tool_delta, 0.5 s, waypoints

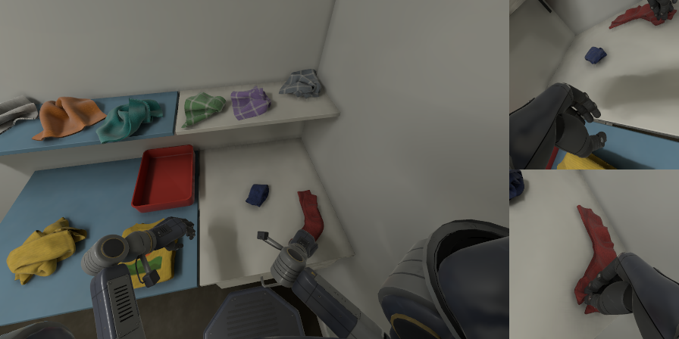R 146 713 204, 2 100 3, 64 -4 76, 0, tips 15 40 125, 22 51 126, 2 49 124, -12 46 122, -28 48 109. L -228 639 202, 6 100 7, -64 9 -76, 23, tips 15 -28 124, 21 -66 125, 4 -66 125, -12 -66 121, -28 -68 109. Base. Head -10 52. Camera 1490, 0 79 61, 100 0 0

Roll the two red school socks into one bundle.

R499506485500500500501t506544474i496474487m503491495r500500500l500500500 L500500500500500500501t500500500m500501500r500500500l500500499 B500500500
